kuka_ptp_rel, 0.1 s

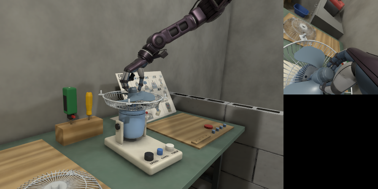R joints 58 59 -97 98 74 -23 -12, 442 -192 241, -1 -1 -100, 62 79 -1, 36, tips 12 15 105, 20 63 105, 6 63 105, -8 34 54, -18 33 49. Torso joints 913. Base. Camera 92 446 363, 43 -88 -20, -89 -45 4

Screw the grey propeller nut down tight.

PTP_REL {A1 -1.99, A2 -1.17, A3 4.58, A4 -3.50, A5 8.58, A6 -6.95, A7 -15.75}
GRIP(35.4)
SET_torso({t1 -1.4})
